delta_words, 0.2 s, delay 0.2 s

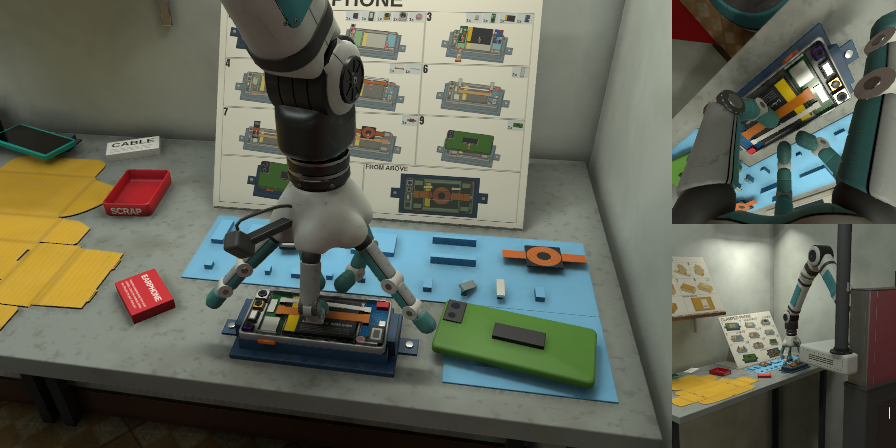R -29 450 507, -1 100 -5, 21 5 98, 30, tips 0 -23 133, 112 -37 129, 13 18 133, -14 19 133, -112 -36 130. Base. Camera 485, -2 57 82, 100 4 0

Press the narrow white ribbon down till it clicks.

R left 7 up 16 away 21 tipaway 1 open 32t500483509i500500500m511514510r490513510l499500498 B500500500
